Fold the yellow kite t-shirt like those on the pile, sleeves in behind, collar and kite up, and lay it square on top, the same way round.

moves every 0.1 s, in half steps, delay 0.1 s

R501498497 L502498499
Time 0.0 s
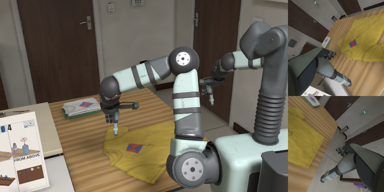C523 R566633553500600499483501598081t513490603i518589604m503590605r489590602e620564484 L468632497501600500517500401080t513510603i518411604m503411605r489410602e525559460

B500498503
B500491510
R504500498 L503498497 B500482521
B501472532
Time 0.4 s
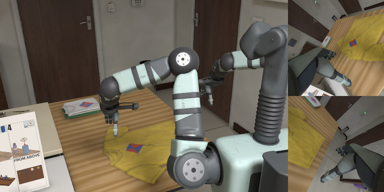C523 R565633553501600499481501598081t513490603i518589604m503590605r489590602e620564484 L468633496501600500518500402080t513510603i518411604m503411605r489410602e526559459

R511498500 B502463542
B502455551
B502448560
B503442568
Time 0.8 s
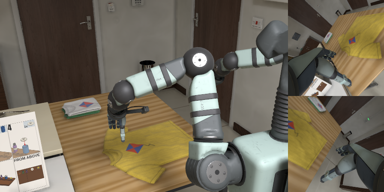C523 R564633554501600499471501596081t513490603i518589604m503590605r489590602e626563492 L474632487501600500529500404080t513510603i518411604m503411605r489410602e535559456

B505437573
B505434577
B505430582
B505429582
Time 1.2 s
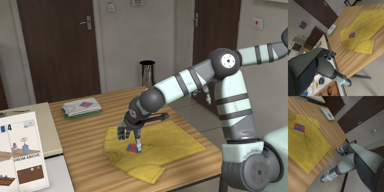C523 R560633554501600500451501587081t513490603i518589604m503590605r489590602e634564507 L485632469501600500548500412080t513510603i518411604m503411605r489410602e552559453

B506428583
B506428584
B506430582
B505434576
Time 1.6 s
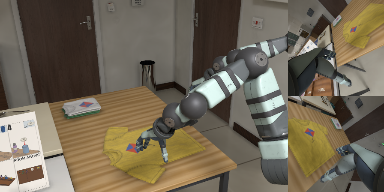C523 R555633554501600500430501571081t513490603i518589604m503590605r489590602e638564525 L506632452501600500570500428080t513510603i518411604m503411605r489410602e572559453

B504439571
B503444565
B503450559
B502458549
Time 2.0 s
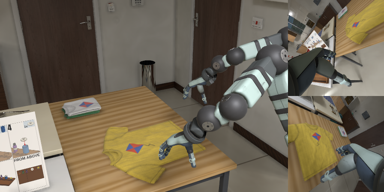C523 R552633554501600500418501557081t513490603i518589604m503590605r489590602e639564542 L522632445501600500581500442080t513510603i518411604m503411605r489410602e589559458

B501466540
B501474530
B501484520
B500493508
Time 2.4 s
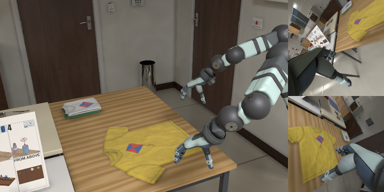C523 R550633553501600500411501546081t513490603i518589604m503590605r489590602e637564552 L534632441500600500588500453080t513510603i518411604m503411605r489410602e598559462

hold
hold
hold
hold
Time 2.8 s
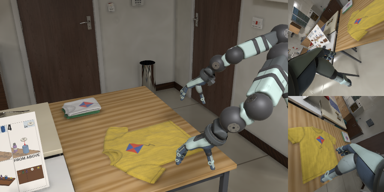C523 R549633552501600500411501546081t513490603i518589604m503590605r489590602e637564553 L534632440501600501589500454080t513510603i518411604m503411605r489410602e599559463

hold
hold
hold
hold
B500498502
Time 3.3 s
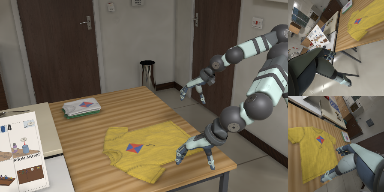C523 R549633552501600500411501546081t513490603i518589604m503590605r489590602e637564553 L534632440501600500589500454080t513510603i518411604m503411605r489410602e599559463

B500493508
B500483519
B500473531
B501463541
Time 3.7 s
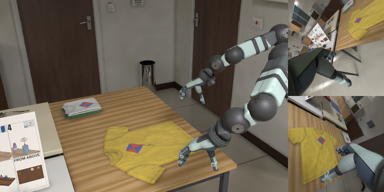C523 R548633551501600500409501543081t513490603i518589604m503590605r489590602e637564555 L538633439501600501590500457080t513510603i518411604m503411605r489410602e601559464

B501455550
B502448559
B503442566
B504437572
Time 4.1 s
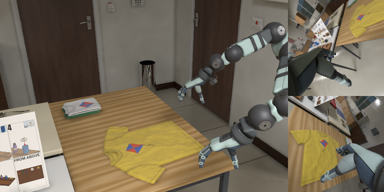C523 R547633551501600500405501531081t513490603i518589604m503590605r489590602e634563566 L551632438500600500595500469080t513510603i518411604m503411605r489410602e611559471

B504432577
B504430580
B504427583
B504427582
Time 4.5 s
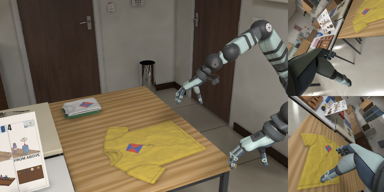C523 R545633548501600500400501509081t513490603i518589604m503590605r489590602e626564582 L573632439500600501599500490080t513510603i518411604m503411605r489410602e624559484

B504428580
B504431578
B504436574
B504440568
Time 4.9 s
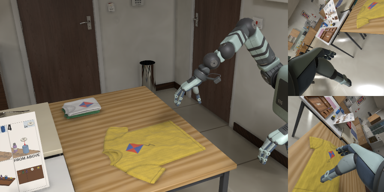C523 R543633545501600500401501483081t513490603i518589604m503590605r489590602e614564597 L598632447500600501599500516080t513510603i518411604m503411605r489410602e635559501

B503446561
B502453553
B501462544
B500470534
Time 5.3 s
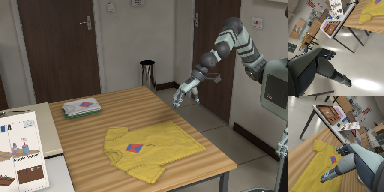C523 R542633543501600501406501467081t513490603i518589604m503590605r489590602e602564606 L613632455500600501595500533080t513510603i518411604m503411605r489410602e641559516

B500479524
B500489512
B502495503
B506492499
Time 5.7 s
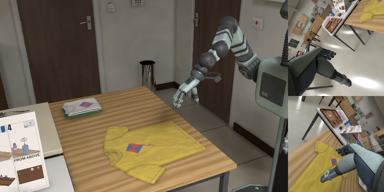C523 R541633542501600500408501461081t513490603i518589604m503590605r489590602e597564609 L618632459500600500592500538080t513510603i518411604m503411605r489410602e642559522

B514482500
B521471500
B528462500
B533455499
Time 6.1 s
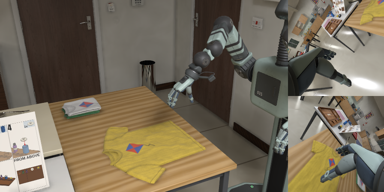C523 R533632546500600501408501461081t513490603i518589604m503590605r489590602e590564613 L609632463500600501592500538080t513510603i518411604m503411605r489410602e635559527

B537450500
B539447500
B541445500
B541445500
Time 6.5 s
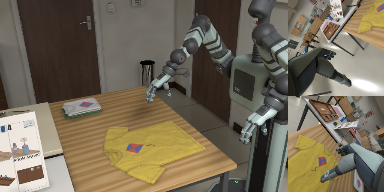C523 R510633560501600501408501461081t513490603i518589604m503590605r489590602e569564626 L586632477500600501593500538080t513510603i518411604m503411605r489410602e613559539

B540446500
B537451499
B534455499
B528462500
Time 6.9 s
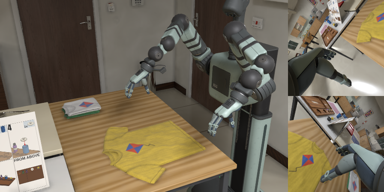C523 R486633575501600501408501462081t513490603i518589604m503590605r489590602e545564641 L562632491500600501593500538080t513510603i518411604m503411605r489410602e590559554

B522469500
B516478500
B509489500
hold
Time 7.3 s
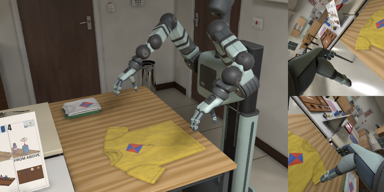C523 R474633583501600500408501462081t513490603i518589604m503590605r489590602e531563649 L550632499500600500593500538080t513510603i518411604m503411605r489410602e576559562

hold
hold
hold
hold
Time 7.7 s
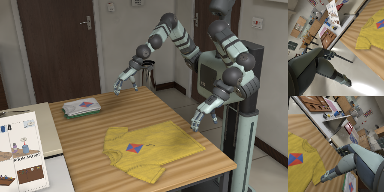C523 R475632581500600501408501461081t513490603i518589604m503590605r489590602e530563650 L551632498500600501593500538080t513510603i518411604m503411605r489410602e575559563

hold
hold
hold
hold
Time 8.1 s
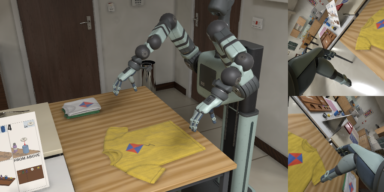C523 R474633582501600501408501462081t513490603i518589604m503590605r489590602e530564650 L550632499500600501593500538080t513510603i518411604m503411605r489410602e574559562

Le508496499
Le526486500
Le541478500
L501498502e549478498
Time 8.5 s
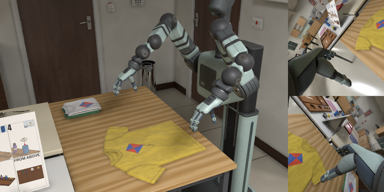C523 R474633582501600501408501462081t513490603i518589604m503590605r489590602e530564650 L550632499500600501593500538080t513510603i518411604m503411605r489410602e577557563

R499500503t500503501i500497501m500497500r500497500 L493498505t500497501i500503501m500503500r500503500e537484499
R494502501t500506501i500494501m500493500r500493500 L478500510t500494501i500506501m500507500r500507500e509496507
R487504499t500509501i500491501m500490500r500491500 L457502517500498500500t500491501i500509501m500510500r500510500
R480508498t500511500i500490500m500489500r500490500 L434506524500496500500t500489500i500510500m500511500r500511500
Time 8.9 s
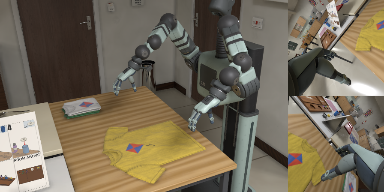C523 R473633582500600501408501462079t513494604i518584605m503585605r490585602e530564649 L547633499500600501592499538078t513506604i518416605m503415605r490415602e584554563

R475510498t500511500i500490500m500489500r500489500 L423508529498496501500t500489500i500510500m500511500r500511500
R475512498t500511500i500489500m500489500r500489500 L420512531498496501500t500489500i500511500m500511500r500511500
R477514497t500511500i500489500m500489500r500488500 L421512530499496503500t500489500i500511500m500511500r500511500e465516520
R478516494498498501500t500505500i500498500m500499500r500495500 L421516530501496502500t500495500i500502500m500501500r500505500
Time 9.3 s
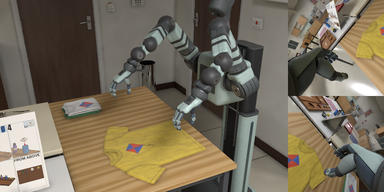C523 R468636581501600501408501462053t513506605i518571606m503572605r490572602e527566647 L531635505501600501591499541052t513493605i518428606m503428605r490428602e577557568

R478518494t501516498i500493499m500496499r500495500 L423518529501496502500t501484498i500507499m500504499r500505500
R477524497t500501500i500498500m500498500r500499500 L421524530500496500500t500499500i500502500m500502500r500501500e475516507
R477526497i500499500m500498500r500497500 L423526529498496501500i500501500m500502500r500503500e487510495
R479530496t500510498i500492499m500495499 L427528527499496503500t500490498i500508499m500505499e488508488
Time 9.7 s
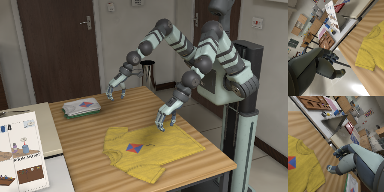C523 R463639579501600500408501461037t513517604i518565605m503568605r490567602e524570645 L517639510500600501590499543037t513483604i518435605m503432605r490433602e570561571

R479532496t500499500i500499500m500499500r500499500 L429532527499496503500t500501500i500501500m500502500e481512482
R479536496501498502500t500503500i500498500m500499500 L431534526500496500500e479516476
R479540496t500494501i500503501m500500501 L431540526500496500500e475522472
R481546495 L432544525498496501500e471526469
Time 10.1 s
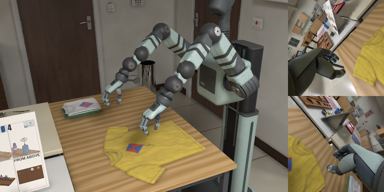C523 R458648578500600501408501460035t513517604i518563605m503565605r490565602e520575642 L500647516501600501589499546036t513484604i518436605m503435605r490435602e567563568

R481548497i500501500 L438548523499496503500e464532472
R483552496 L442552521
R484558498498500501500 L446560521500498500500
R486566497 L450566520500498500500e452554486
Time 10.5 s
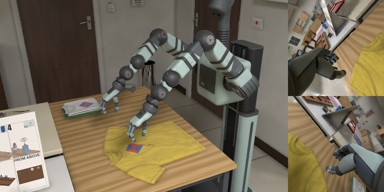C523 R454658577500600501408500460038t513514605i518564605m503565605r490565602e516581640 L487658520500600500588500548038t513486604i518435605m503435605r490435602e561569563

R487570499 L459568516498496501500e459552476
R491576500 L466574513e460556478
R495578498 L477580508e459560487
R497580499 L487584506
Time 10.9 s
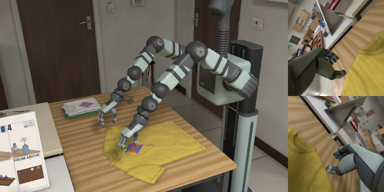C523 R451673577500600500408500460038t513514605i518565605m503565605r490565602e512590637 L478673523500600500587500549038t513486604i518435605m503435605r490435602e552579560

R500578500 L497580503
R501568502 L501568502
R503554501 L503554501
R503538503 L503538501
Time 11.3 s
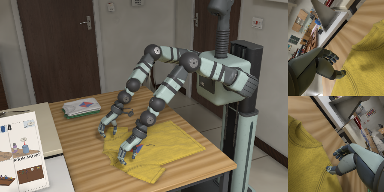C523 R450688576500600500408500460038t513514605i518565605m503565605r490565602e509600634 L477688524500600500587500549038t513486604i518435605m503435605r490435602e546590558

R503524503 L503522501
L503508501
hold
hold
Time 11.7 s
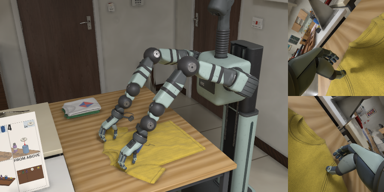C523 R450694577500600500408500460038t513514605i518565605m503565605r490565602e508604633 L477694524500600500587500549038t513486604i518435605m503435605r490435602e544594557

hold
hold
R503496501
R503496503 L503496501
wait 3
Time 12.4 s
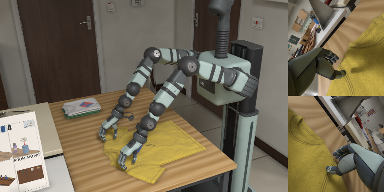C523 R451693577500600500408500460038t513514605i518565605m503565605r490565602e508604633 L477693524500600500587500549038t513486604i518435605m503435605r490435602e544594557

R503500501 L501500502
R503502501 L501502502
R503504501 L503504503
R501506502 L503506501
R501506502 L503506501
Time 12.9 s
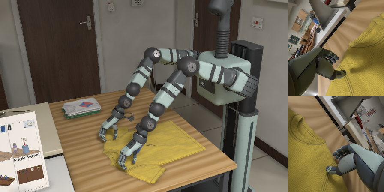C523 R451694577500600500408500460038t513514605i518565605m503565605r490565602e508604633 L477694524500600500587500549038t513486604i518435605m503435605r490435602e544594557

R503506501 L501506502
R503504501 L501504502
R503506501 L501506502
R501506502 L503506501
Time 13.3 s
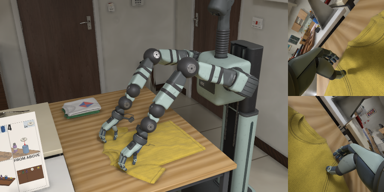C523 R451695577500600500408500460038t513514605i518565605m503565605r490565602e508605633 L477696524500600500587500549038t513486604i518435605m503435605r490435602e544595557

R503506501 L503506501
R503504501 L503504501
R503504501 L503504501
R501506502 L503504501
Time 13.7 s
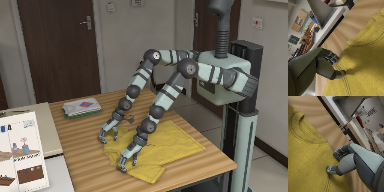C523 R451697577500600500408500460038t513514605i518565605m503565605r490565602e508606632 L477697524500600500587500549038t513486604i518435605m503435605r490435602e543596557

R501506502 L500506500
R502504504 L500506500
R502504504 L503506501
R502504504 L503504501
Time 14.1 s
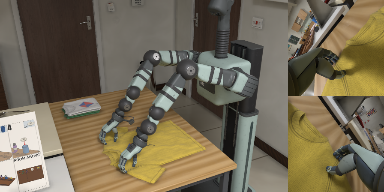C523 R451698577500600500408500460038t513514605i518564605m503565605r490565602e508607632 L477698524500600500587500549038t513486604i518435605m503435605r490435602e543598556

hold
Rt499500500 Lt499500500
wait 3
R503506501 L503504501
L503506501t499500501
Rt499500500
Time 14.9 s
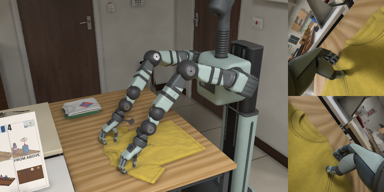C523 R451698577500600500408500460038t513514604i518564605m503565605r490565602e508608632 L477699524500600500587500549038t513486604i518435605m503435605r490435602e543598556

R501508502t499500500
L503508501
hold
hold
